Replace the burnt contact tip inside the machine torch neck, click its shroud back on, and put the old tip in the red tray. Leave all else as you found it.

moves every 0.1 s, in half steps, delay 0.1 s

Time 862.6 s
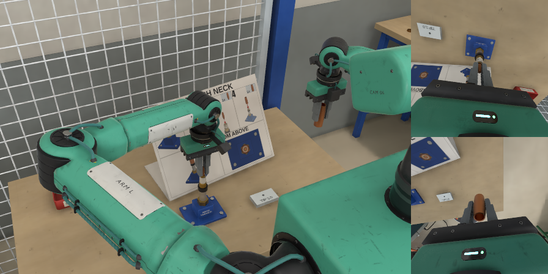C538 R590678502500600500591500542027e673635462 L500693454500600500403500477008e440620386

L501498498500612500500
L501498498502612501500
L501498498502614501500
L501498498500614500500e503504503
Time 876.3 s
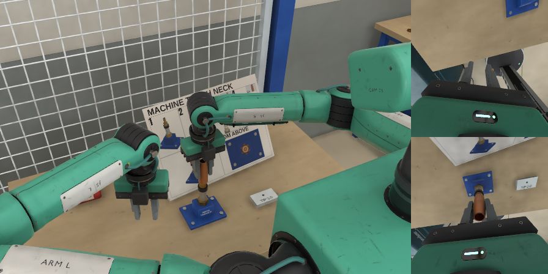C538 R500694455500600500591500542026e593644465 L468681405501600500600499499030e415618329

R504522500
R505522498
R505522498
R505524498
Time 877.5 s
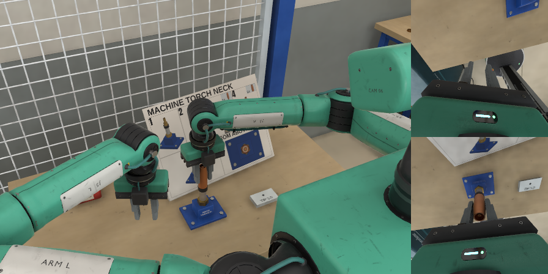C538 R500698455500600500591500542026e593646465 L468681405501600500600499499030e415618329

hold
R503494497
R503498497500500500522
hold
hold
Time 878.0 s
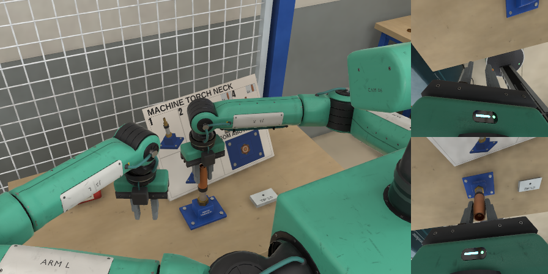C538 R500698455500600500591500542046e593646465 L468681405501600500600499499030e415618329

L503498499
R500496500
R503480499
R503458499
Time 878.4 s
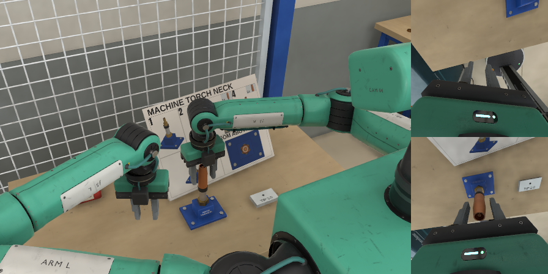C538 R500697455500600500591500542048e593645465 L468681405501600500600499499030e415618329

R503434499
R504418500
R517414506
R531418514
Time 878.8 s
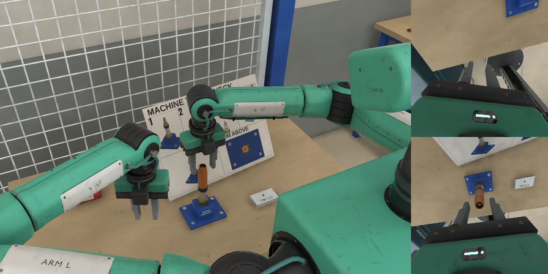C538 R500683455500600500591500542048e593637466 L468681405501600500600499499030e415618329

R551438523
R565458530
R563476531
R552486526e549472514
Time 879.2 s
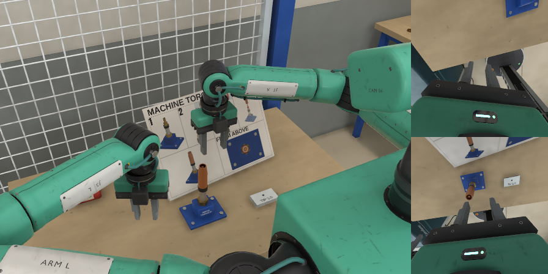C538 R511672461499600500591501542048e604632470 L468681405501600500600499499030e415618329

R538492518
R527492513
hold
R508498502
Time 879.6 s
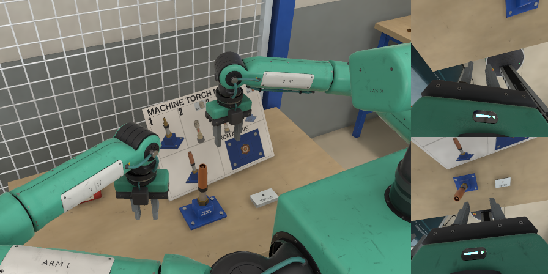C538 R517670464500600500591500542048e610629472 L468681405501600500600499499030e415618328

hold
hold
hold
hold
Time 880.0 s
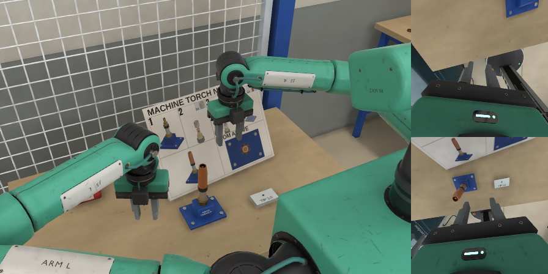C538 R518670464500600500591500542048e610629472 L468681405501600500600499499030e415618328

hold
hold
hold
hold
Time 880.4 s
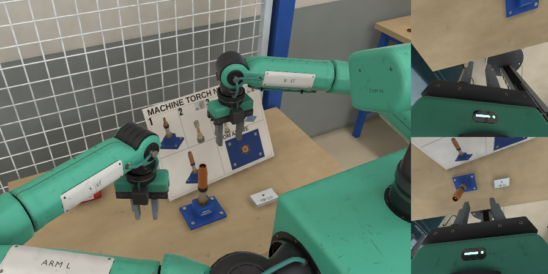C538 R518670464500600500591500542048e610629472 L468681405501600500600499499030e415618328

done
